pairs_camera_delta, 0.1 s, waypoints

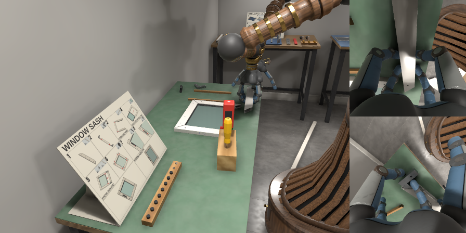R 504 -190 1677, 3 89 46, -30 44 -85, 29, tips 0 -25 178, 127 0 171, 0 23 177, -127 0 172. L 430 -99 1516, 5 90 44, 90 -23 38, 48, tips 0 35 177, 35 -4 177, 2 -34 177, -36 3 177. Base. Camera 653, -6 -89 -46

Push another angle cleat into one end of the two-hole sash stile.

R: position x=-1 y=+0 z=+0 grip=+6 thumb thumb_x=+0 thumb_y=-2 thumb_z=+0 index index_x=+14 index_y=+0 index_z=-9 middle middle_x=+0 middle_y=+4 middle_z=+1 ring ring_x=-15 ring_y=+0 ring_z=-11 | L: position x=-1 y=+2 z=+1 rotation rx=-0.4 ry=-0.2 rz=+0.3 grip=-15 thumb thumb_x=+0 thumb_y=-12 thumb_z=-5 index index_x=-15 index_y=+15 index_z=-6 middle middle_x=-13 middle_y=+17 middle_z=-9 ring ring_x=+16 ring_y=-14 ring_z=-7 | base forward=+0 left=+0 turn_left=+0.0
